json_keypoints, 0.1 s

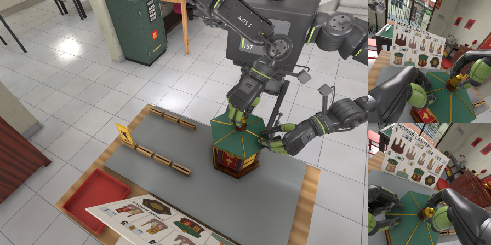R 441 61 226, 4 -1 -100, 92 -39 4, 18, tips 13 30 124, 24 63 124, 6 64 124, -10 43 55, -22 42 50. L 442 134 186, -1 -85 -52, -100 1 1, 8, tips 15 -30 124, 16 -63 125, 6 -44 74, -10 -40 66, -22 -39 60. Base. Camera 876 152 732, -53 -37 -76, -50 86 -8
{"right": {"points": [436.7, 61.8, 346.0, 423.8, 68.3, 225.4, 458.7, 53.4, 226.9], "thumb": [12.6, 30.3, 123.5], "index": [23.7, 62.9, 124.2], "middle": [5.8, 63.8, 124.3], "ring": [-10.5, 42.9, 55.5], "little": [-22.1, 42.1, 50.5]}, "left": {"points": [443.6, 236.5, 248.7, 428.2, 134.4, 186.0, 456.0, 134.2, 185.8], "thumb": [14.7, -30.3, 124.1], "index": [15.6, -62.6, 124.8], "middle": [6.2, -43.6, 74.2], "ring": [-9.8, -40.3, 65.8], "little": [-21.6, -39.3, 59.7]}, "base": [0.0, 0.0, 0.000]}

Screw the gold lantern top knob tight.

{"right": {"points": [439.5, 63.0, 347.2, 435.6, 68.9, 226.9, 450.2, 51.1, 227.7], "thumb": [18.1, 60.8, 111.0], "index": [21.7, 50.8, 120.2], "middle": [5.5, 48.7, 117.8], "ring": [-10.7, 42.9, 55.4], "little": [-21.5, 41.8, 50.7]}, "left": {"points": [444.9, 235.6, 248.3, 429.2, 133.5, 185.5, 457.6, 133.3, 185.2], "thumb": [15.2, -30.2, 124.2], "index": [15.4, -63.1, 124.9], "middle": [6.1, -43.6, 73.6], "ring": [-9.9, -40.4, 65.4], "little": [-21.0, -39.5, 59.3]}, "base": [0.0, -0.1, 0.000]}
